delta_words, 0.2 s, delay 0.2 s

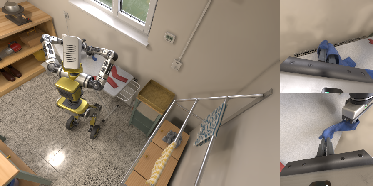R -340 1194 1296, -7 86 50, -11 -50 86, 5. L -358 1237 1483, 76 45 47, 48 10 -87, 4. Base. Camera 2195, 14 80 58, 98 -18 0

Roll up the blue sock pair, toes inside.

R left 7 down 7 near 1 tipnear 4 cw 2 open 2 L right 0 tipaway 0 close 4 B500500500
